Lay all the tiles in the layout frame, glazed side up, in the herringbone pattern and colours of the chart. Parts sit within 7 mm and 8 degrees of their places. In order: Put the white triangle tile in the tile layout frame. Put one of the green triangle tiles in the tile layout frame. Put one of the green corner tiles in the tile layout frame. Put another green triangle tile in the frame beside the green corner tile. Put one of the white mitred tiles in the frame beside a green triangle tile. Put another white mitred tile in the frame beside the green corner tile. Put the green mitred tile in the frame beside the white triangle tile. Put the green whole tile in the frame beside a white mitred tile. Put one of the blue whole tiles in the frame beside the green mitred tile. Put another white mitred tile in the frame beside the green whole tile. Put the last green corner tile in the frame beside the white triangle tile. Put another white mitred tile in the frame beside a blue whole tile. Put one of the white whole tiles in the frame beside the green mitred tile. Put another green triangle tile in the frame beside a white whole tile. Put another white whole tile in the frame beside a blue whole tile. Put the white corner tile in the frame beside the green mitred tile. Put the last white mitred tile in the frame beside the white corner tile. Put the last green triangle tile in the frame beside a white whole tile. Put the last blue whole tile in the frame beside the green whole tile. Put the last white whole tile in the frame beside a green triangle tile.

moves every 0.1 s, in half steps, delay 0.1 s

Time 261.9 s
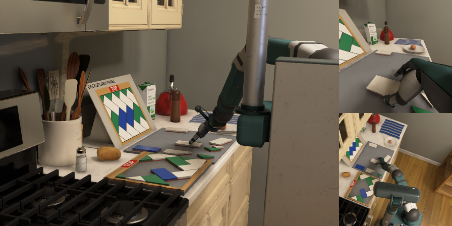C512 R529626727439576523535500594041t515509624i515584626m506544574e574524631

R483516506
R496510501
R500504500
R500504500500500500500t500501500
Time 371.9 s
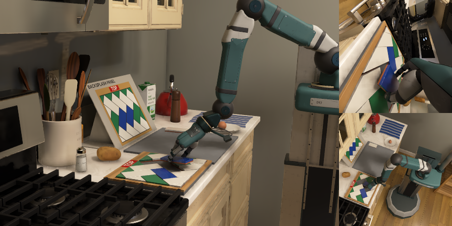C512 R509621642463584540426499433032t515516624i515581625m507545563e568489649

B556500498
B551500499
B545500499
B538500499
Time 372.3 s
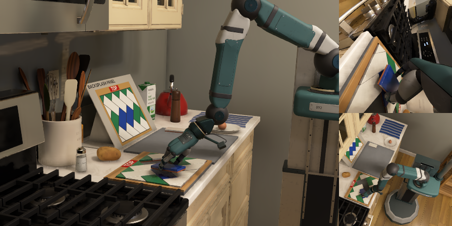C512 R502621621463584540425499433032t515516624i515581625m507545563e560489626

B530500499
B522500499
B514500500
B507500500
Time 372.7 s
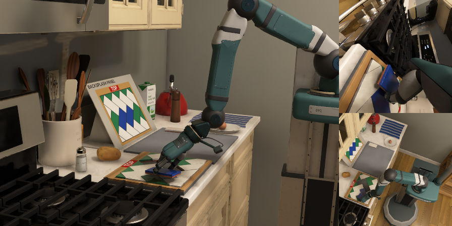C512 R498621610463584541425499434032t515516624i515581625m507545563e556489613

B502500495
B500500485
B499500472
B499500460
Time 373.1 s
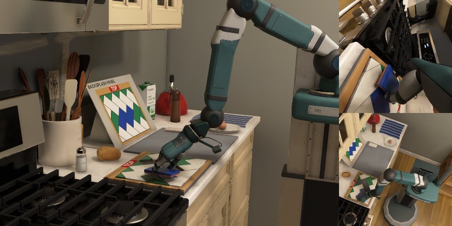C512 R497621613464584541423499436032t515516624i515581625m507545563e555489613

R500498502 B500500450
B500500440
R500500502 B500500432
B500500426
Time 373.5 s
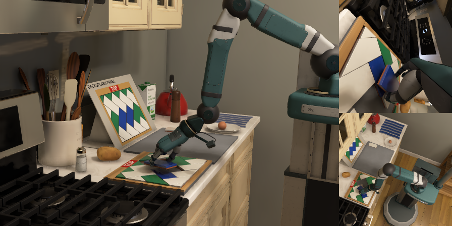C512 R496621635471584547414499449032t515516624i515581625m507545563e553489624

B500500422
B500500420
Rt501511499 B500500420
B500500422
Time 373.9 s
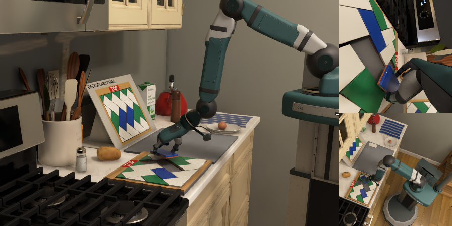C512 R500621666483584552405499469032t515516624i515581625m507545563e553489643

B500500426
B500500432
B500500440
B500500449
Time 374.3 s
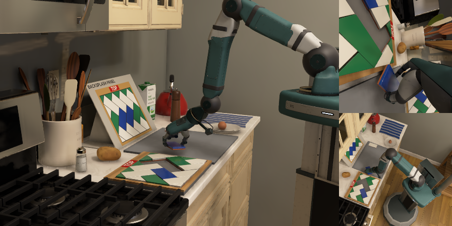C512 R510621694494584554400499490032t515516624i515581625m507544563e557489660

R500498500 B500500460
B500500470
R500498498 B500500483
R498500498
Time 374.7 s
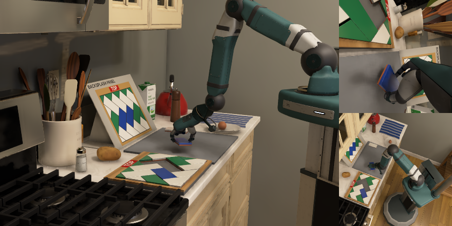C512 R517621707500584555400499501032t515516624i515581625m507544563e561489670

hold
hold
R502498500
hold
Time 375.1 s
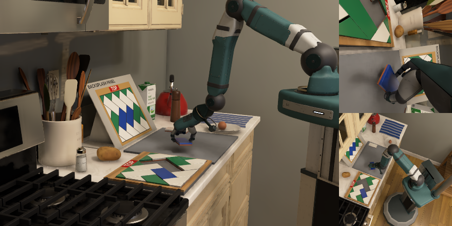C512 R517621708500584555400499501032t515516624i515581625m507545563e561489671

hold
hold
R496486483498498500500
R494472463494498501500
R486470431490496500500
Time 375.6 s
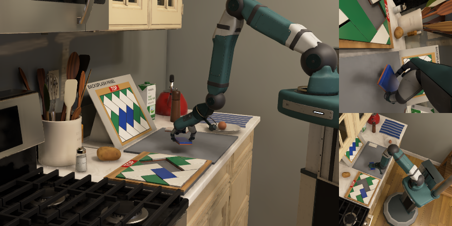C512 R517620705500584554400499501032t515516624i515581625m507545563e561488670

R478478404486492502500
R473488385482490499500
R473496374480490499500
R471500370480488499500
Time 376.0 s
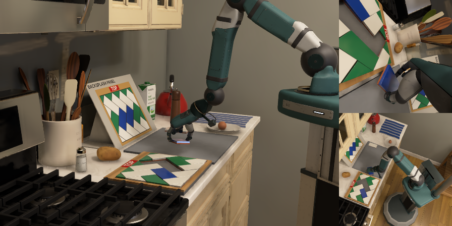C512 R512616685497590544400499495032t515516624i515581625m507545563e560482660

R471500370482488497500
R473506374482488497500
R474510381483490495500
R478512404486492496500
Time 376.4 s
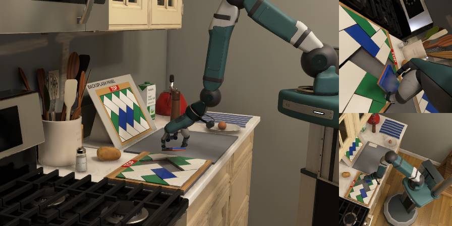C512 R507617659495595532401499487032t515516624i515581625m507545563e556480646

R484512431490494497500
R490508460
hold
hold
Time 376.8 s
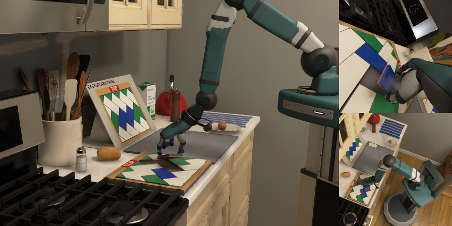C512 R504619647496596526401500483032t515516624i515581625m507545563e553481638

hold
R500498498500500500500
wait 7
R503502492
R506506487500498502500t499511498
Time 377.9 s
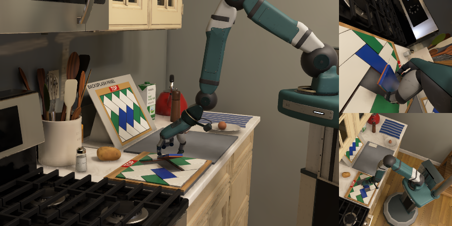C512 R504619646496596526401500483032t515516624i515581625m507545563e553481638

R506510489
R503512494
R503514496
R500514498
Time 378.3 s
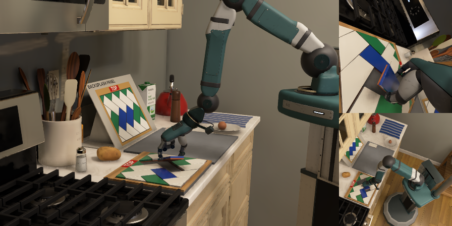C512 R505621644495596526402499482032t514516624i515581625m507545563e551483637

R500510500
R500508500
R501512496
R501516494498500500500
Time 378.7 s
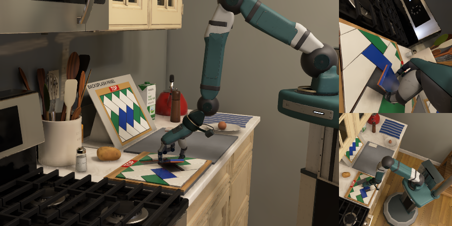C512 R505623644495596526402499482032t514516624i515581625m507545563e550485637

hold
Rt501510499
R502500500
hold
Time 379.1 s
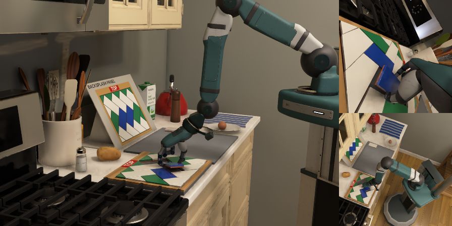C512 R505625644495597525402499483032t514516624i515581625m507545563e549487637

Rt501508499i501492499
Rt500503500i500497500
Rt500499500i500501500
Rt500497500i500503500
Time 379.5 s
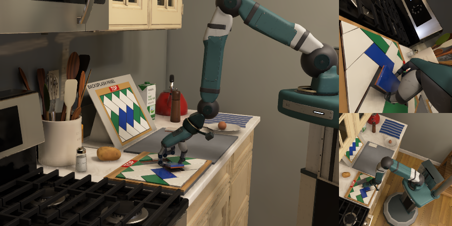C512 R505626644495597525402499483032t514516624i515581625m507545563e549487637

Rt500496500i500504500
Rt500495500i500502500m500500501
Rm500499505
Rt501498500m500498507
